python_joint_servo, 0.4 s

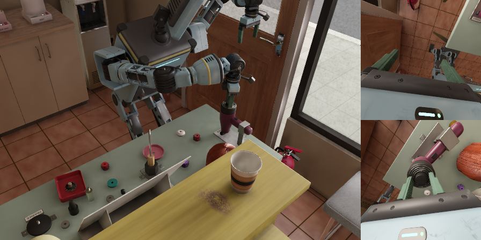R joints 131 -8 -85 58 98 -99 -167, 533 94 1001, -1 0 -100, 81 -59 0, 41. L joints 48 129 6 111 135 -97 20, 327 425 1156, 0 0 -100, 0 -100 0, 110. Torso joints 361. Base. Camera 1335 -890 1900, -59 50 -63, 64 77 2
right.servo_j([2.294, -0.147, -1.477, 1.007, 1.706, -1.730, -2.909])
right.gripper.move(0.041)
left.servo_j([0.838, 2.252, 0.099, 1.944, 2.348, -1.702, 0.352])
left.gripper.move(0.110)
torso.move(0.361)
base.move(0.000, 0.000, 0.000)

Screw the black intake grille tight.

right.servo_j([2.291, -0.147, -1.475, 1.008, 1.702, -1.732, -2.946])
right.gripper.move(0.001)
